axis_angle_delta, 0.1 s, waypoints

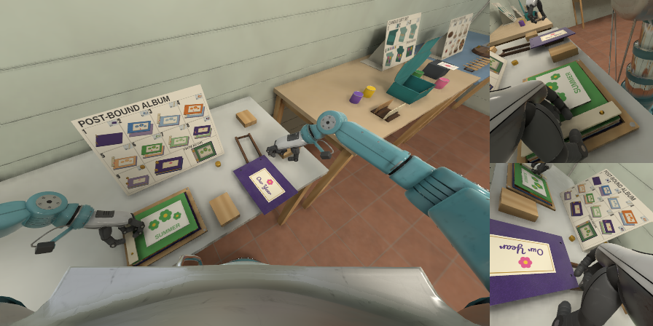R 500 -141 927, 1 4 -100, 23 97 4, 29, tips 16 16 107, 16 78 108, 7 44 74. L 220 364 867, -42 -16 -90, -55 83 10, 10, tips 17 -29 106, 18 -63 108, 6 -44 65. Base. Head 0 54. Camera 115 0 1435, 58 0 -81, 0 -100 0

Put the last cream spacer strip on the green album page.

right rotation: -0.70 -0.49 -0.51 0.2; thumb: 0.0 -0.1 0.0; index: 0.0 0.0 0.0; middle: 0.0 0.0 0.0
left position: 0.0 -0.1 -0.8; rotation: -0.19 -0.77 -0.62 0.1; gripper: 0.7; thumb: 0.0 -0.3 -0.2; index: 0.0 0.4 -0.2; middle: 0.0 0.0 -0.1
base: 0.0 0.0 0.0
head: 0.5 0.0
